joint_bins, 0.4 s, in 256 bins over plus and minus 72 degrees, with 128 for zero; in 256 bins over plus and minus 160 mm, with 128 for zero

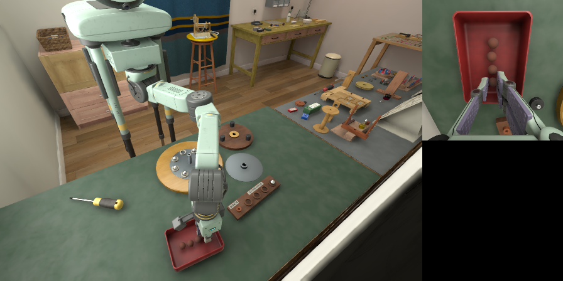R joints -21 98 91 56 83 94 66, 884 -88 32, 0 0 -100, -98 19 0, 16. Torso joints 599. Base. Camera 1083 -218 619, -61 43 -67, 56 83 2

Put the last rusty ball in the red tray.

128 127 128 128 128 127 128 20 128 128 128 128
